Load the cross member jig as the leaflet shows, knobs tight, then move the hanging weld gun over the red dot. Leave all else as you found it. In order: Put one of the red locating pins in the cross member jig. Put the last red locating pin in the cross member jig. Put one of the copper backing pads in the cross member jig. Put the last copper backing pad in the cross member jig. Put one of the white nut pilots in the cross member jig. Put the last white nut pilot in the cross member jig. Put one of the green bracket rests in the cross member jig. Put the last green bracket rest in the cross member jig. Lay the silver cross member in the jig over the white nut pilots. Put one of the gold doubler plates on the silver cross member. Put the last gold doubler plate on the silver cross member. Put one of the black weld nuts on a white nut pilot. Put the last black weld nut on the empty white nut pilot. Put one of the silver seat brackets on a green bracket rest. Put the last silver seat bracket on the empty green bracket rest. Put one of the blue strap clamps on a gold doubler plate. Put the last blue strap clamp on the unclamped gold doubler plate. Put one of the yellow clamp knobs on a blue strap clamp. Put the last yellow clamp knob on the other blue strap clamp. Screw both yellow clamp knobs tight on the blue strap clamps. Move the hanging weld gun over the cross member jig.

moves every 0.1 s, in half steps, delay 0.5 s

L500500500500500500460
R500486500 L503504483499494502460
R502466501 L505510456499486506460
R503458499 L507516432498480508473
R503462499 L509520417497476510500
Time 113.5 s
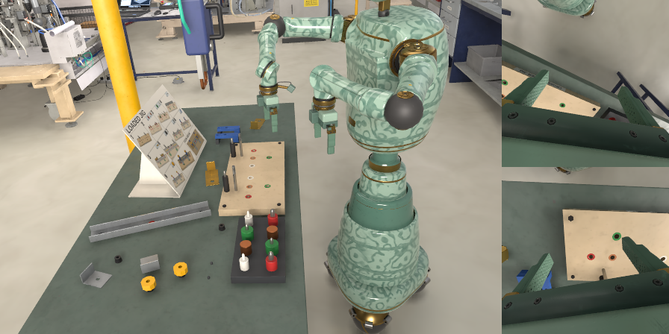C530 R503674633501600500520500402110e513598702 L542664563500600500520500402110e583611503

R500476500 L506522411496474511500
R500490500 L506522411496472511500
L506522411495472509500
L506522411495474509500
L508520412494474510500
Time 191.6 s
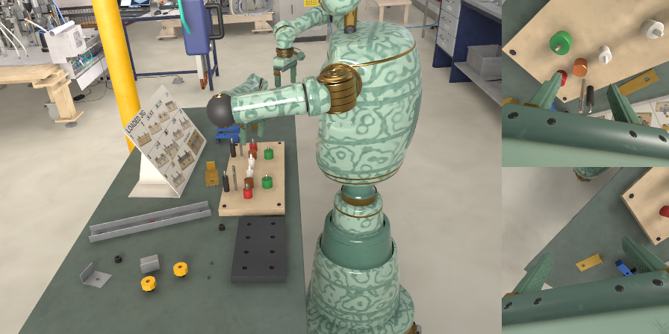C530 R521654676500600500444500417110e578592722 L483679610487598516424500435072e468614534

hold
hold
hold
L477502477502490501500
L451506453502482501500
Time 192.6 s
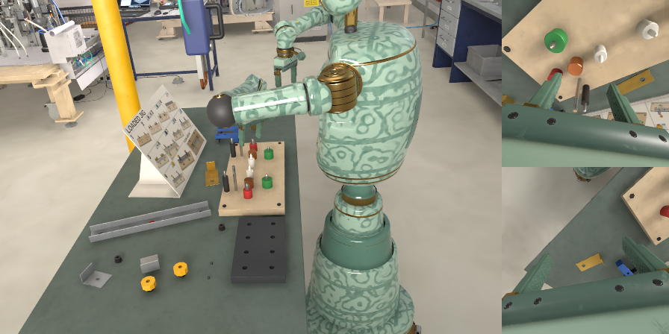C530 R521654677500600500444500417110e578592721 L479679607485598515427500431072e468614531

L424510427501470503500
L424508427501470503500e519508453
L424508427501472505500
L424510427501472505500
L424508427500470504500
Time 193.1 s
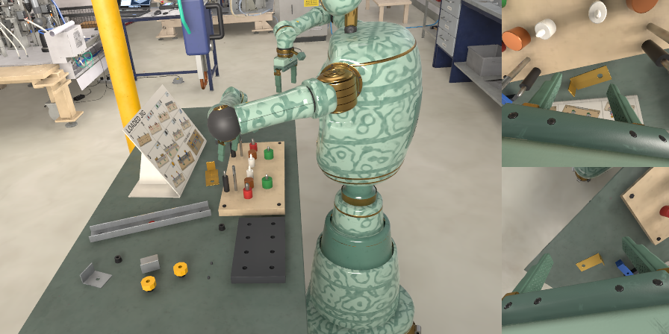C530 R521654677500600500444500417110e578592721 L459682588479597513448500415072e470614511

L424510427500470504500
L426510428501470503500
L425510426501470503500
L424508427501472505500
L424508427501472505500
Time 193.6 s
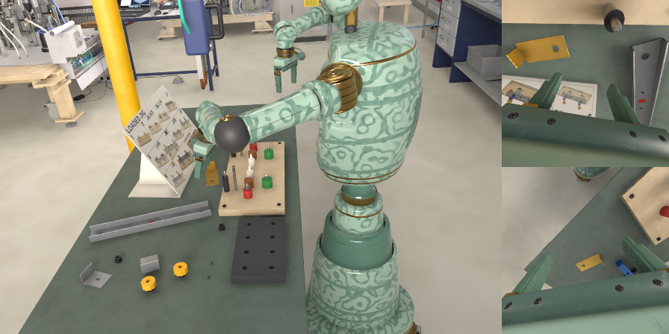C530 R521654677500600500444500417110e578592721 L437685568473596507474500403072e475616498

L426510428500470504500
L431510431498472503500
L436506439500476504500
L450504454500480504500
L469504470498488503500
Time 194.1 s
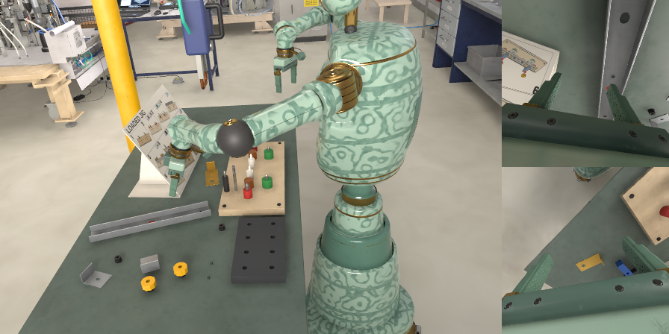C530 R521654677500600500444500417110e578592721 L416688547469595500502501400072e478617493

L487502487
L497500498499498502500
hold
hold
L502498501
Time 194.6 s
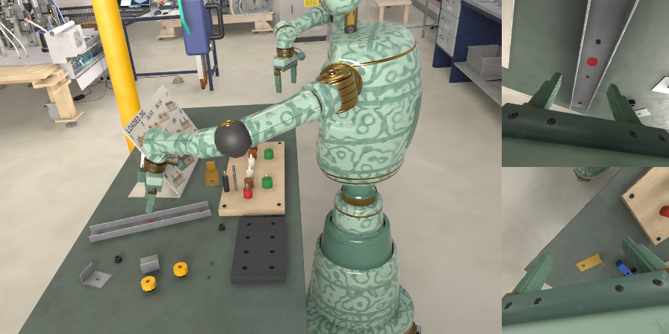C530 R521654677500600500444500417110e578592721 L399690531468594492525500403072e476619497

hold
L503510499
L506534497500502500500
L508546495
L505546496499500502500
L501542498
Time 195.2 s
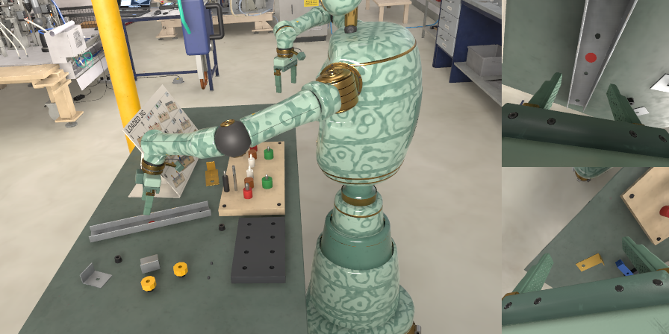C530 R521654677500600500444500417110e578592721 L398690530467594491526500403072e476619498

L502538501
L502528501
L501512498
hold
hold
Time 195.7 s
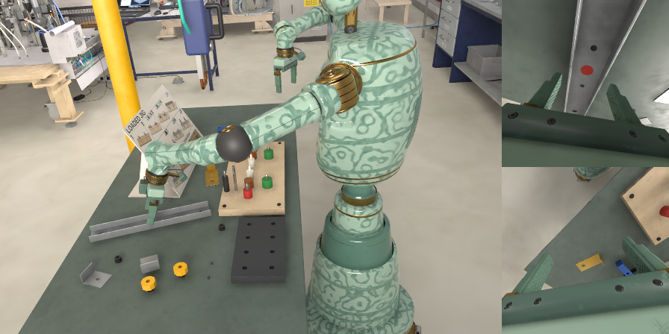C530 R521654677500600500444500417110e578592721 L400701529467594491525499403072e476623499

L500500500500500500460
L500500500500500500460
L502498501500500500460
L502498501500500500490
L502498501500500500490
L502498501500500500490
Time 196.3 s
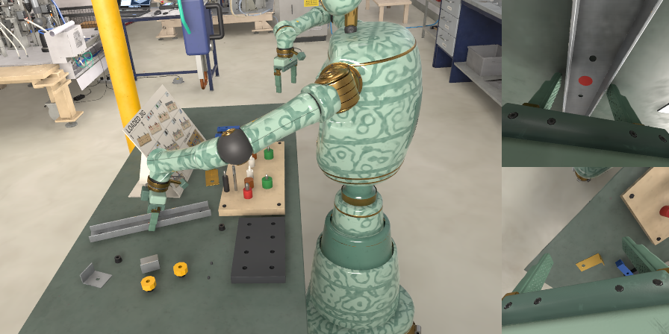C530 R521654677500600500444500417110e578592721 L400705529466594491525499403072e476626501

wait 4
L503466499
L505432503500498500500
L514404511502492501500
L532396524502486501500
L543398533500482500500
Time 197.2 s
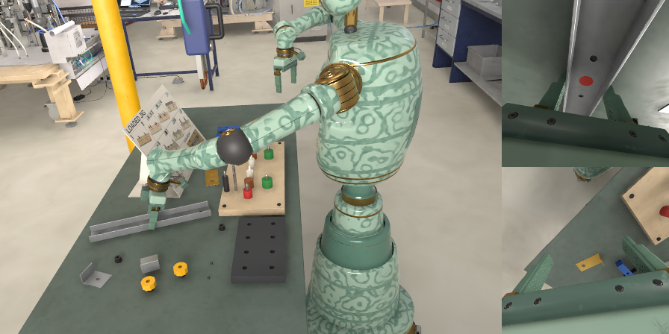C530 R521654677500600500444500417110e578592721 L400706529466594491525499403056e476626501

L552410538500478500500
L560420545500474500500
L565430550500472500500
L574450555500470500500
L578470560500468500500
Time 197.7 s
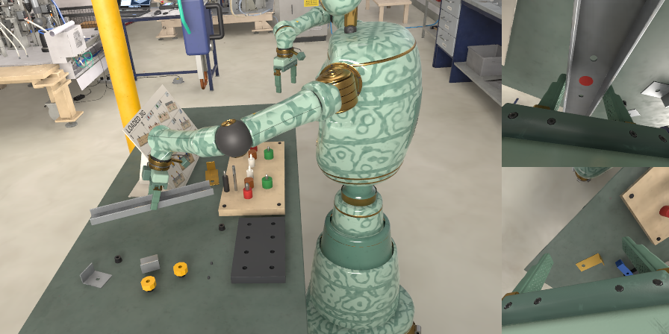C530 R521654677500600500444500417110e578592721 L405686533468594488533500406056e477617495

L580482561501468498500e485500529
L582486562501466498500
L582488562501466498500
L583488563500466500500e482486550
L583488563500468500500e483488553
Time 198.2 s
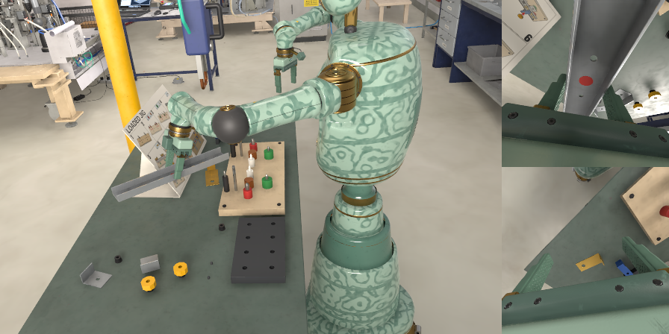C530 R521654677500600500444500417110e578592721 L423671546472594479558499419056e476608495

L583488563500468500500e483494560
L583490561500466500500e486492559
L582488562500466500500e488494563
L582488562500468500500e491504562
L583490563500468500500e494502566
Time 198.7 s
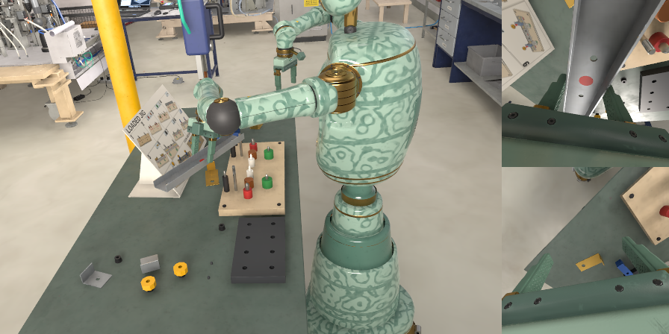C530 R521654677500600500444500417110e578592721 L445669563481594471582499443056e471607506

L578494560500468500500e497506568
L571500553500472500500e500518558
L549512536502482501500e503526539
L525518517502492501500e503522518
L509512505e502512508
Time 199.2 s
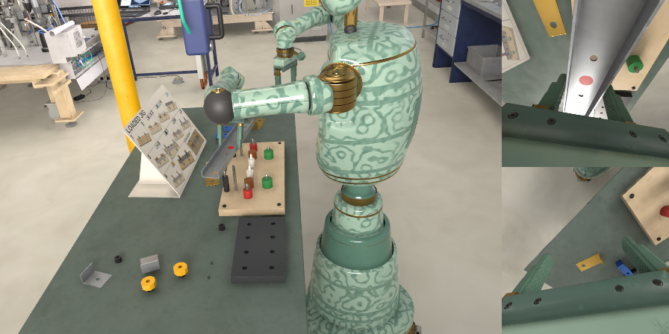C530 R521654677500600500444500417110e578592721 L467668580491594467597500474056e468607524

L503500502e501502503
Le499496502
hold
hold
L500510500498498499500
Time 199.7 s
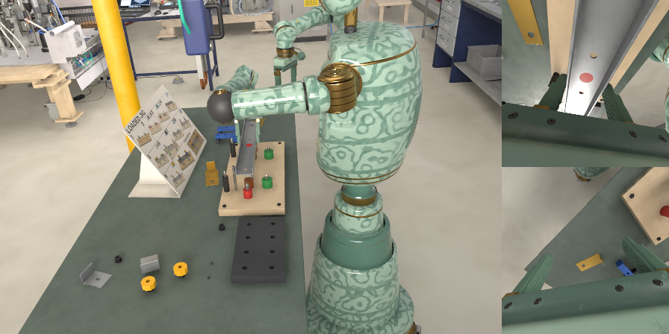C530 R521654677500600500444500417110e578592721 L481672589497594466600500493056e468613537

L500526500497498501500
L500530500498500503500e502508508
L499530502e501504505
L500526500499500502500e501508505
L500522500499498502500e501510505
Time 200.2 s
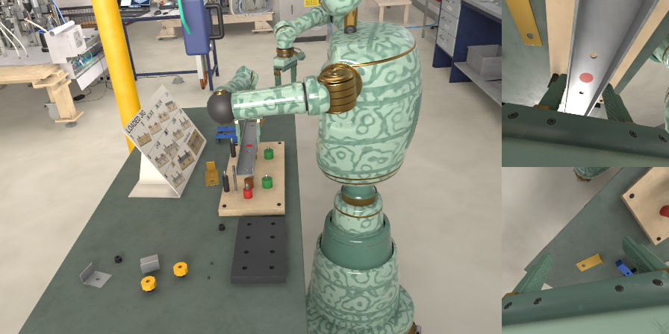C530 R521654677500600500444500417110e578592722 L481672589497594466600500493056e468613537

L502518501e502510504
L502516501e503514502
L502516501e502512504
L502516501e502510504
L500516500e502510504
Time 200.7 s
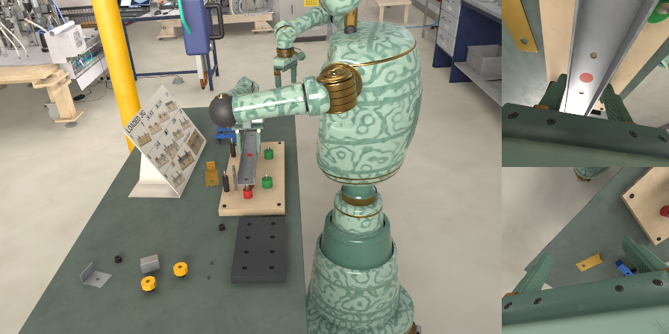C530 R521654677500600500444500417110e578592721 L480682589496594465600502494056e469617538

L500516500e502510504
Le501506503
hold
L500496500499498502500
hold
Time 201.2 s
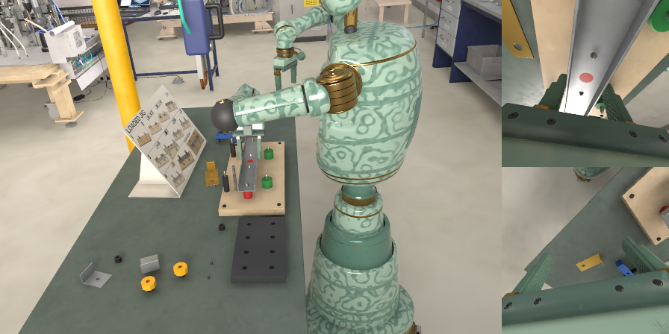C530 R521654677500600500444500417110e578592721 L480688589496594465600502493056e469621539

L501502498500498500516
hold
hold
L500498500
hold
hold
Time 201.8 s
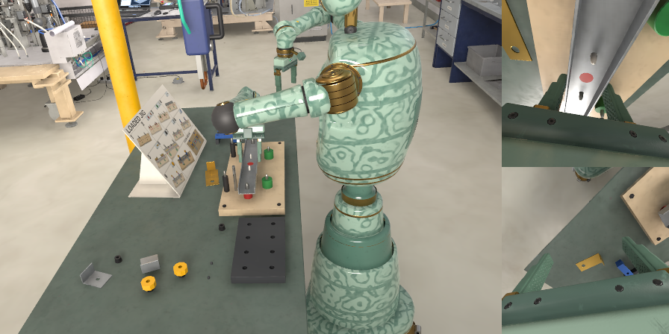C530 R521654677500600500444500417110e578592721 L480690589496594465600502493056e470623539

hold
hold
hold
L503500499
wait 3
R481518509500496500460 L501466498500502500500
R457538518500490500460 L500434496500504500500
R445552523500486500460 L496432484503516499500
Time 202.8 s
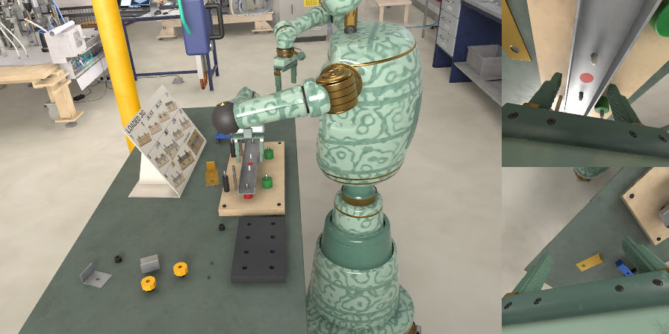C530 R521654677500600500444500417110e578592722 L480690589496594465600502494072e470623539

R438558526502484501460 L494444471505528499500
R435560527502484501460 L496460463507532500500
R433558528500484500480 L496472463508534498500
R432560529499484502500 L495478465506534497500
R434560529501486503500 L495482465506534497500
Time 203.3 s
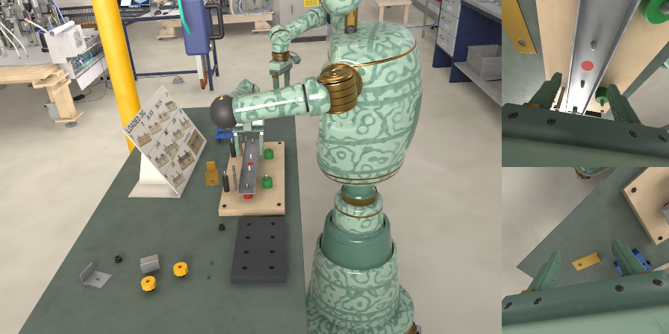C530 R515659679501600500448500415070e574593721 L480681589495594466600502491072e469618538

R437558528501486503500 L496482463508534495500
R441552525501486503500 L496480463508534495500
R454542519502488501500 L496480463508534495500
R469528514502492501500 L498480464506534494500
R484514507 L498480464506534494500
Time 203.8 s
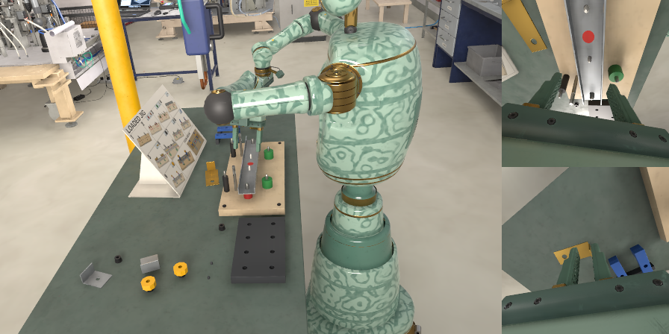C530 R498674686501600499460500408021e559597718 L479673580488596474593502463072e468608525

L498480464506534494500
L498480464504534493500
L498482464504534493500
L498482464504534493500
L499480462502534492500
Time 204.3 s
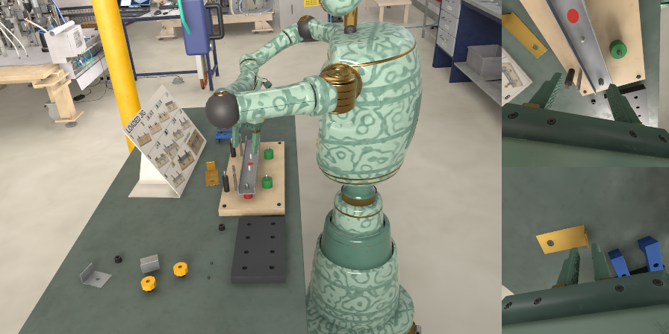C530 R484687692501600500470500404021e547604713 L478667570486598486576501435072e471603508

L501480463502534492500
L501480463502536492500
L499480462502536492500
L499480462501534491500
L500482465500532493500
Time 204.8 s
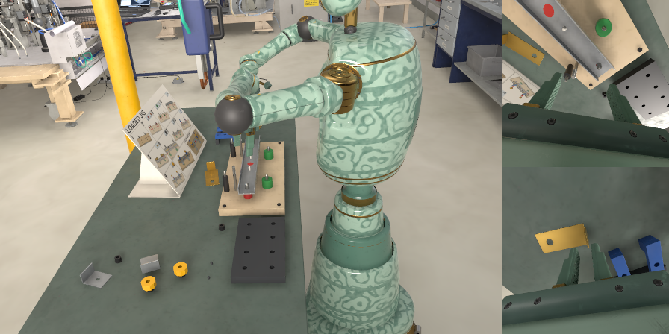C530 R484688693500600500471500404021e547604713 L477662559490599495547501412072e478600491

L499482469500528493500
L500488477499520495500
L501494487499512497500
L501496494
L501498498500502500500
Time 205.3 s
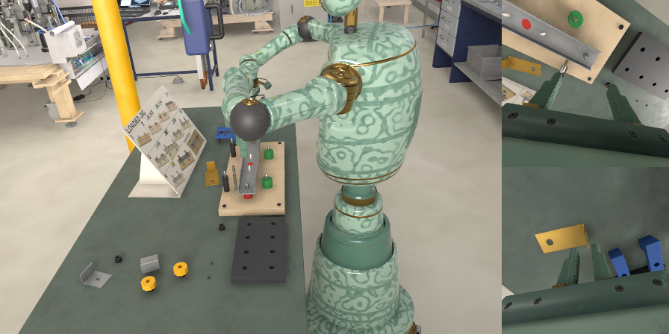C530 R484688693500600500471500404021e547604713 L476656549497600500515500401072e488598478

hold
hold
R503518495
R504538493
R503542495
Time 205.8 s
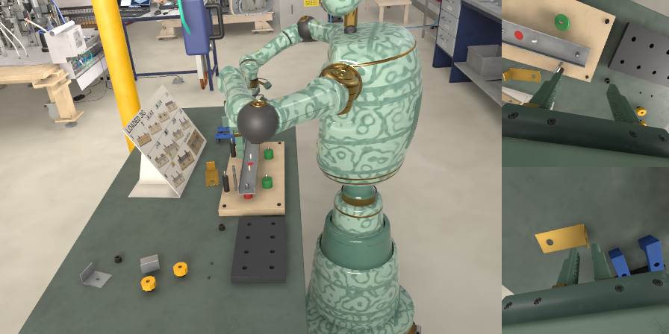C530 R484688693500600500471500404021e547604713 L476654544500600500502500400072e492598474

R502538497
R503536499 L501498498
R502532501
R500518500
hold
